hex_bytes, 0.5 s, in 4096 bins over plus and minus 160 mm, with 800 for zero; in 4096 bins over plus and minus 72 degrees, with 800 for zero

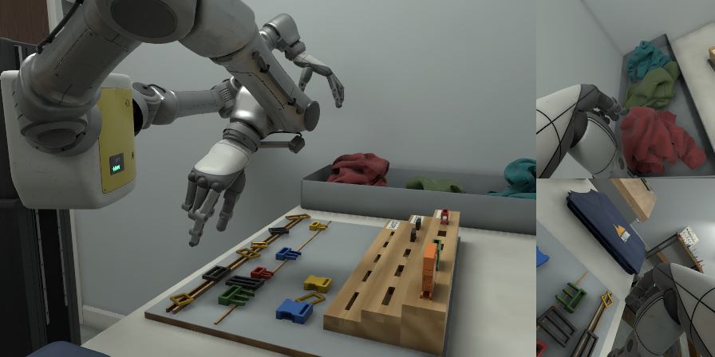R -94 222 693, -24 97 6, -42 -5 -90, 47, tips 11 7 134, 17 94 136, 6 47 80, -11 44 71. L 143 35 1308, 0 100 0, -100 0 3, 104, tips 9 10 133, 25 -112 135, 6 -113 135, -11 -113 131. Base. Camera 329, 0 19 98, 100 0 0

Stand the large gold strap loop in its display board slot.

87F32787C67965748A96380581F7FF8007E18018008008008007F37FF7F67FF803800800800000800800800800800800800800800800800800800800800
